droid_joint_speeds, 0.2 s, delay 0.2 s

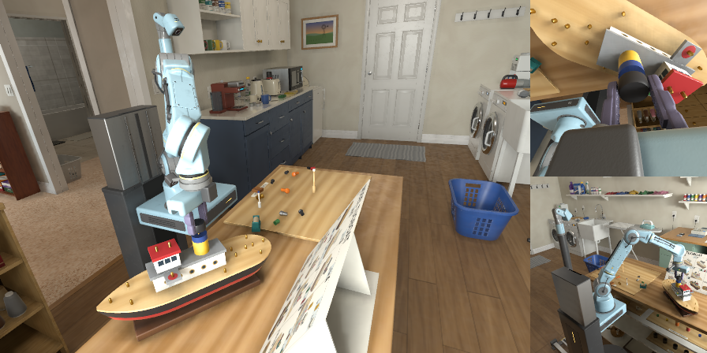R joints 35 29 -13 91 -13 72 -70, 443 -366 1042, 1 0 -100, 0 -100 0, 34. Torso joints 506. Base. Camera 840 -836 1390, -40 83 -39, 91 41 -6

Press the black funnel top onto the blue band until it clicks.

[0.00, 0.03, 0.01, 0.05, 0.04, -0.10, 0.03, 1.00, 0.000, 0.000, 0.000, 0.00]
